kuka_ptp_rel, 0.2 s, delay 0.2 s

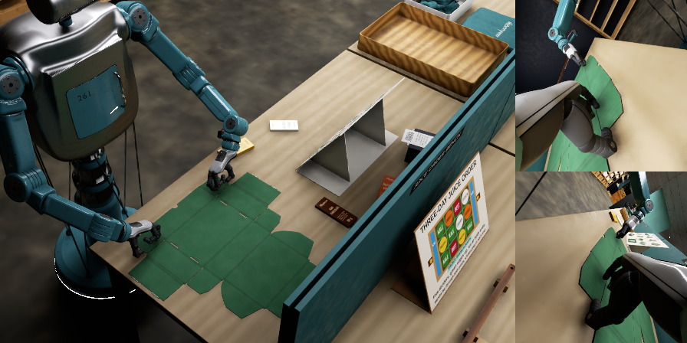R joints 22 18 -19 76 64 -65 -93, 481 -147 800, 31 10 -94, 0 99 11, 29, tips 16 16 107, 16 77 107, 6 44 74. L joints 25 29 -27 74 78 -60 -95, 481 200 800, 31 -10 -94, 0 99 -10, 28, tips 16 -17 107, 16 -76 108, 6 -44 74. Torso joints 381. Base. Camera 1401 -850 2300, -42 57 -71, 78 63 4

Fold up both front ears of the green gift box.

R: PTP_REL {A1 -2.73, A2 1.35, A3 0.37, A4 4.70, A5 -0.28, A6 -0.45, A7 1.98}
R: GRIP(27.7)
L: PTP_REL {A1 -2.70, A2 1.46, A3 0.18, A4 4.87, A5 -0.86, A6 0.59, A7 2.68}
L: GRIP(27.7)
